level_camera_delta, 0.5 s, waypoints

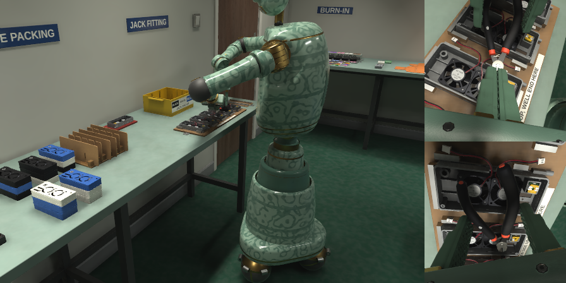R 45 541 1828, 1 98 -19, 99 -4 -14, 56. L 24 538 1742, 19 64 74, 97 0 -25, 0. Base. Camera 607, 0 38 92, 100 0 0

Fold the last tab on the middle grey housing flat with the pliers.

R514503500500499500491 L515509504501500501505 B500500500
